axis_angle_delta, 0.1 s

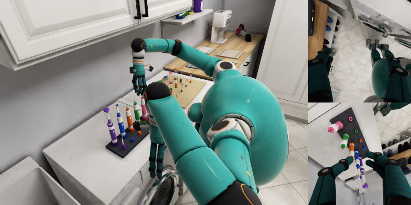R 469 -74 278, 5 23 -97, -73 67 12, 29, tips 0 -24 145, 12 23 146, -12 22 146. L 246 312 277, 0 1 -100, 0 -100 -1, 126, tips 0 75 145, 12 -74 147, -12 -74 147. Base. Camera 120 717 772, 27 -79 -55, -96 -27 -7

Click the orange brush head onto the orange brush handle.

right position: -2.8 -4.5 -0.5; rotation: -0.09 -0.19 -0.98 1.3; gripper: 2.9; thumb: 0.0 0.0 0.0; index: 0.0 0.0 0.0; middle: 0.0 0.0 0.0
left position: 0.0 0.0 0.0; rotation: 1.00 -0.02 0.02 0.1
base: 0.0 0.0 0.0
